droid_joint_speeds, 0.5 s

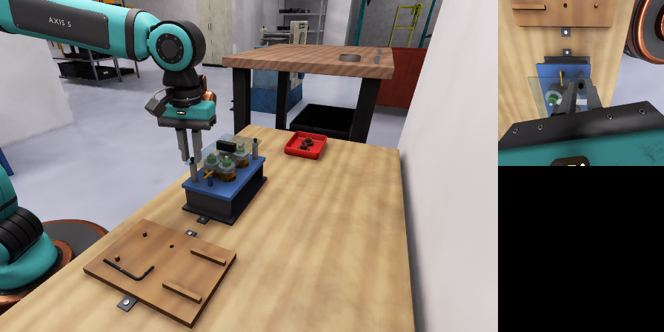R joints -13 2 99 0 79 -85, 659 138 144, 0 0 -100, -99 -14 0, 18. Camera 952 -309 412, -29 82 -49, 94 33 0

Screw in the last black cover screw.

[0.00, 0.00, 0.00, 0.00, -0.01, -2.05, 0.83]
